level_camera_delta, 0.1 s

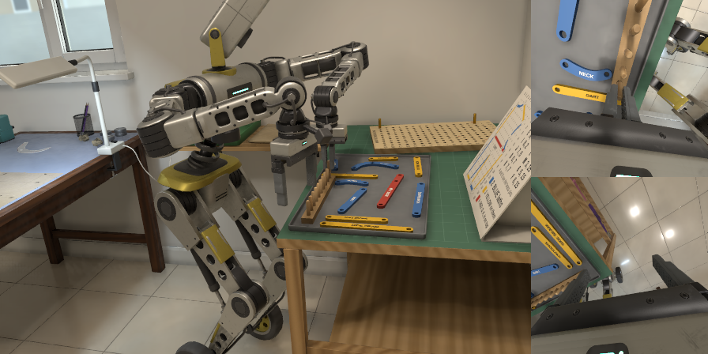R 34 401 1004, 0 100 0, -57 0 -82, 110. L 148 502 1437, 0 100 0, -95 0 31, 9. Base. Camera 564, -3 34 94, 100 9 0

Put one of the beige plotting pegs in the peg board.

R500500500 L507461509500500500491 B500500500
